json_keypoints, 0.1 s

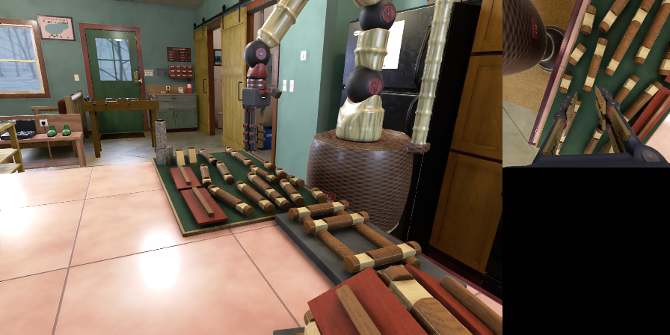R 396 -173 112, 1 1 -100, 99 11 1, 39. Camera 1075 524 331, -66 -69 -30, -73 68 1
{"arm": {"points": [395.2, -174.2, 231.8, 366.9, -176.0, 111.5, 425.6, -169.2, 112.1]}}

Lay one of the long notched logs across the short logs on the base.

{"arm": {"points": [375.1, -227.6, 225.4, 345.9, -226.1, 105.3, 405.0, -228.6, 105.5]}}
